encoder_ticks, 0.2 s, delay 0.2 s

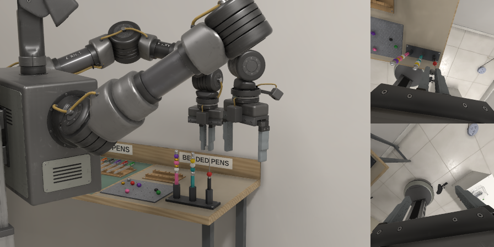R joints 143 46 -128 122 -75 31 158, 427 -347 278, 0 0 -100, 0 -100 0, 110. L joints 113 -8 -120 63 -71 35 6, 597 12 189, 0 0 -100, 43 -90 0, 14. Torso joints 669. Camera -478 -1349 640, 58 79 -21, 81 -59 -1
3678,2574,593,3434,1189,2403,3841,110,3336,1959,685,2765,1245,2451,2120,14,669

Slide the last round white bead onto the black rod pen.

3678,2575,593,3434,1189,2403,3840,110,3339,1934,686,2743,1239,2463,2123,12,669
